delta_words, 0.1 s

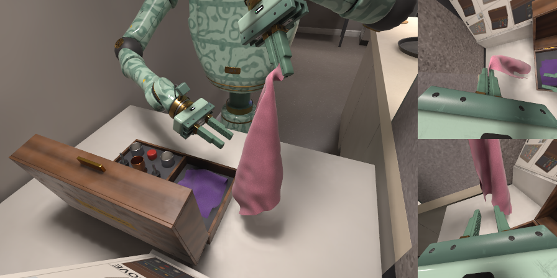R 19 378 450, 77 32 -56, -59 0 -81, 30. L 119 175 384, 19 70 -69, -60 64 49, 2. Base. Camera 584, -3 64 77, 100 5 0

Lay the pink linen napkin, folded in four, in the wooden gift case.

R right 2 near 1 tipright 1 L left 5 up 1 away 3 tipaway 1 ccw 4 close 2 B500500500
